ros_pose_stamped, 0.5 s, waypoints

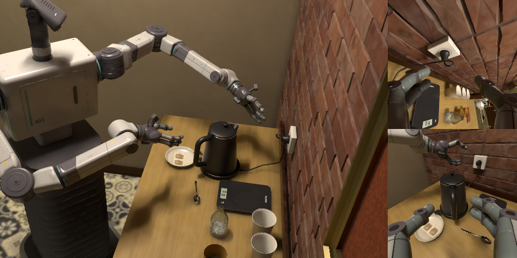R 355 355 274, 10 93 -35, 99 -10 0, 61, tips 0 -40 146, 12 38 147, -12 38 146. L 454 732 282, 95 7 -31, 31 -41 86, 74, tips 0 46 145, 12 -46 146, -12 -45 147. Camera 1429 -423 1286, -62 51 -60, 60 80 5
right_pose: {position: {x: 0.3551, y: 0.3554, z: 0.2736}, orientation: {x: -0.609, y: -0.550, z: -0.424, w: 0.383}}
right_gripper: {position: 0.0610}
right_thumb: {thumb_x: 0.0000, thumb_y: -0.0396, thumb_z: 0.1455}
right_index: {index_x: 0.0115, index_y: 0.0385, index_z: 0.1465}
right_middle: {middle_x: -0.0115, middle_y: 0.0385, middle_z: 0.1463}
left_pose: {position: {x: 0.4542, y: 0.7318, z: 0.2820}, orientation: {x: 0.669, y: 0.456, z: 0.508, w: 0.295}}
left_gripper: {position: 0.0744}
left_thumb: {thumb_x: 0.0000, thumb_y: 0.0462, thumb_z: 0.1455}
left_index: {index_x: 0.0115, index_y: -0.0456, index_z: 0.1462}
left_middle: {middle_x: -0.0115, middle_y: -0.0451, middle_z: 0.1466}

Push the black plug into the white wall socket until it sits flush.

finished: true
